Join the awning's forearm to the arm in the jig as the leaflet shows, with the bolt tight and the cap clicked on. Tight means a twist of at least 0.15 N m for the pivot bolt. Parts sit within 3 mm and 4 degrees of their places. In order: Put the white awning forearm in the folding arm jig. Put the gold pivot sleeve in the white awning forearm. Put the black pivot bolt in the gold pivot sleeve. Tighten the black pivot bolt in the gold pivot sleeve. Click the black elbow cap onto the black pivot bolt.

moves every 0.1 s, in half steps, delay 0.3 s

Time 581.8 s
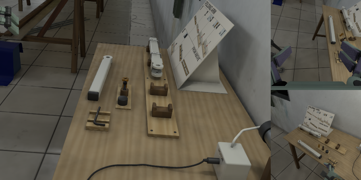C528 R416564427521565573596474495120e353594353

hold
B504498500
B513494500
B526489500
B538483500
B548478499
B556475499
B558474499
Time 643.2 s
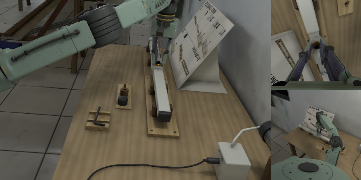C528 R532606509500600500404500528022e482558435

R500498503500402500500
R499500502500402500500
R499500502500400500500
R500500500500404500500
R500500500500404500500
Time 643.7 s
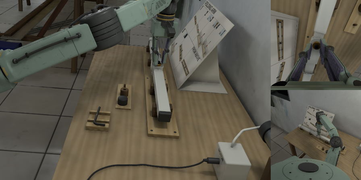C528 R532606509500600500405500468022e483560435

R500500500500400500500
R500500500500400500500
R498500499500402500500
R498500499500410500500
R500500500500442500500
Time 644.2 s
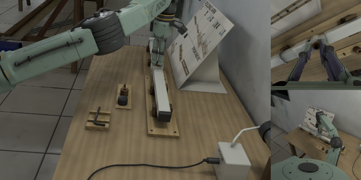C528 R532606509500600500464500407022e484562435

R499500502500476500500
R499500502
R500500500500500500478
hold
hold
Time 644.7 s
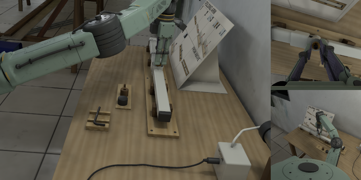C528 R532606509500600500524500403022e485564434

hold
hold
hold
hold
hold
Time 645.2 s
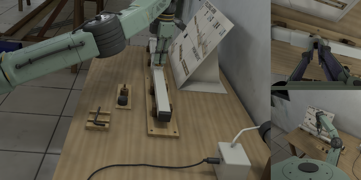C528 R531606509500600500524500403010e485564434

hold
hold
R501500498501546498500
R503500500501582498500
R501502498500566500500
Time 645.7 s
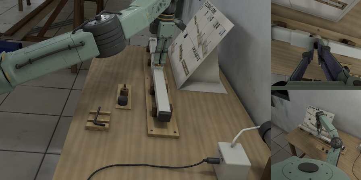C528 R531606509500600499525500403009e485564435

R500502500499530502500
hold
hold
R500502500500500500515
hold
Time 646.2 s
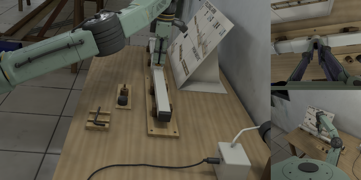C528 R532605509500600500485500401010e484563434

hold
hold
R500494500
R498476499500500497500
R495458494498502493522
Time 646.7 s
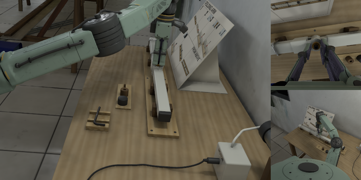C528 R532606509500600500484500401026e484563434

R479456472496504485500
R462470444495504476500
R449492424493504472500e501478386
R444504418494504475500e504504388
R444512418494506475500e505520396
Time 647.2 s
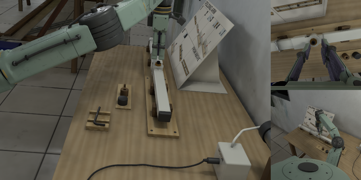C528 R530599507505600499483500401029e483558431

R444510415494506475500e492508404
R439510414494506475500e480492410
R439512414492506477500
R443514417492504477500e468484423
R443518417492504477500e481512428
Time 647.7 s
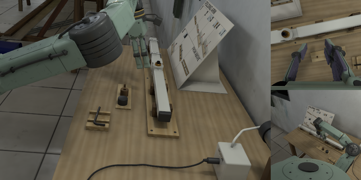C528 R515600484531595492478499402048e482556403

R450530427494506475500e489522444
R459546439494508475500e490512460
R475554461494506478500e493502482
R490548483495504486500
R497530498
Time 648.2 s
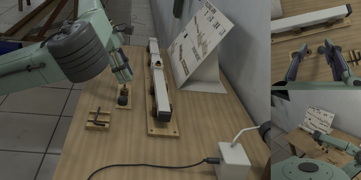C528 R500605464552584486474500403048e476556384

hold
hold
hold
R500520500500498500500
R500536500
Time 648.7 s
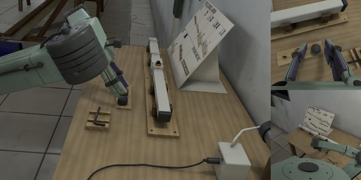C528 R498613461558579483472500404048e476556382

R500542500
R500534500
R500522500
hold
hold
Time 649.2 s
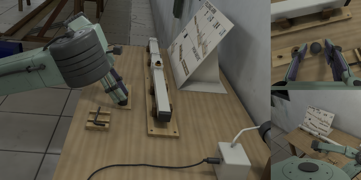C528 R498619461559579483473500404048e477558383

R500500500500500500460
R500500500500500500460
R500500500500500500460
R500500500500500500460
hold
